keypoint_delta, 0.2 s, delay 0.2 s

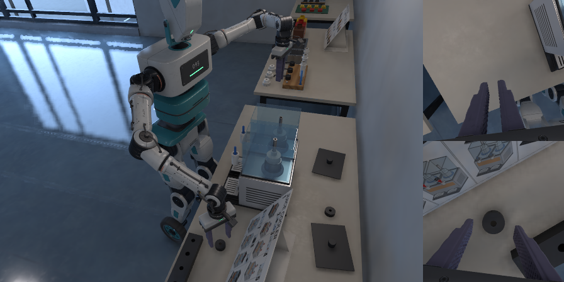R -35 1035 660, 0 100 0, -87 0 -49, 68. L 287 709 1327, -1 100 0, -56 0 -83, 16. Base. Camera 1809, -4 63 77, 100 6 0

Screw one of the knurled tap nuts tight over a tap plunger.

R501529500 B500500500
